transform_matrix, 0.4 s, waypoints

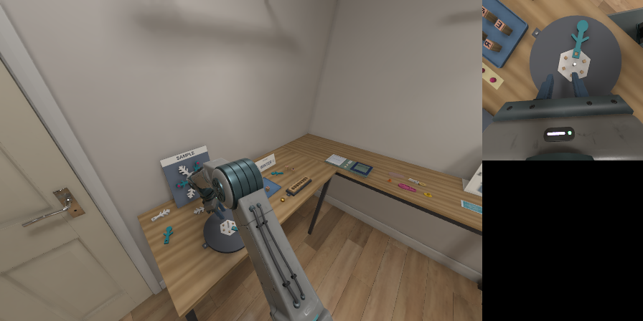R 555 228 880, 0 -40 -92, -100 7 -3, 36. Base. Head -1 31. Camera 14 149 1501, 86 -2 -51, -2 -100 0
matrix: -0.079 -0.997 0.004 0.555 -0.915 0.071 -0.398 0.228 0.396 -0.035 -0.917 0.880; gripper: 0.036
base: 0.000 0.000 0.000
head: -0.021 0.539

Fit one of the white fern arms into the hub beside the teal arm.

matrix: 0.279 -0.938 0.207 0.617 -0.798 -0.346 -0.493 0.318 0.534 -0.027 -0.845 0.880
